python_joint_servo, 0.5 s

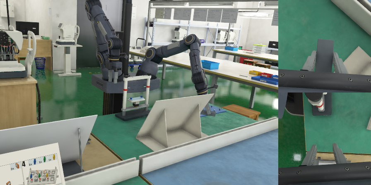R joints 1 2 -7 129 -26 49 88, 306 -280 1023, 0 0 -100, 98 18 0, 40. L joints 9 61 14 78 -77 46 -88, 633 243 865, 32 26 -91, 64 -77 0, 40. Torso joints 585. Base. Camera 1701 -1028 1389, -80 54 -26, 54 84 7
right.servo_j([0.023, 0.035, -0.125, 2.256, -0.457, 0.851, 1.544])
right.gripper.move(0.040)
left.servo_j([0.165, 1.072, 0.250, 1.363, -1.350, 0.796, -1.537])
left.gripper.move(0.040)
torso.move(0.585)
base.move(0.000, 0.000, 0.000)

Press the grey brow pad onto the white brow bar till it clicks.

right.servo_j([0.074, 0.071, -0.169, 2.233, -0.465, 0.802, 1.464])
left.servo_j([-0.023, 0.915, 0.258, 1.669, -1.301, 0.963, -1.074])
left.gripper.move(0.000)
